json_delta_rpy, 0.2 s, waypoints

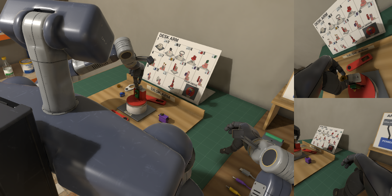R 383 -331 149, 29 53 -80, 94 -3 33, 68, tips 15 5 124, 24 89 125, 6 88 125, -10 40 66, -22 39 59. L 587 111 146, -1 3 -100, -100 -7 0, 4, tips 15 -34 124, 16 -61 124, 6 -44 70, -9 -40 62, -21 -40 56. Base. Camera -221 -310 657, 76 35 -55, 43 -90 3

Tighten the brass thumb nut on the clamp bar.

{"right": {"position": {"x": -0.5, "y": 2.0, "z": 1.0}, "rotation": {"roll": -0.1, "pitch": 0.0, "yaw": 0.0}, "thumb": {"thumb_x": 0.2, "thumb_y": 0.2, "thumb_z": 0.0}, "index": {"index_x": 0.0, "index_y": 0.2, "index_z": 0.0}, "middle": {"middle_x": -0.1, "middle_y": -0.1, "middle_z": 0.0}, "ring": {"ring_x": 0.0, "ring_y": 0.1, "ring_z": 0.0}, "little": {"little_x": 0.4, "little_y": -0.2, "little_z": -0.6}}, "left": {"position": {"x": -0.2, "y": 2.2, "z": 0.5}, "rotation": {"roll": -0.4, "pitch": 0.6, "yaw": -25.5}, "grip": 0.00, "thumb": {"thumb_x": 1.0, "thumb_y": -9.0, "thumb_z": -2.0}, "index": {"index_x": 1.0, "index_y": 9.0, "index_z": -2.0}, "middle": {"middle_x": 0.0, "middle_y": 0.0, "middle_z": -3.0}, "ring": {"ring_x": 0.0, "ring_y": 0.0, "ring_z": -3.0}, "little": {"little_x": 0.0, "little_y": 0.0, "little_z": -2.0}}}
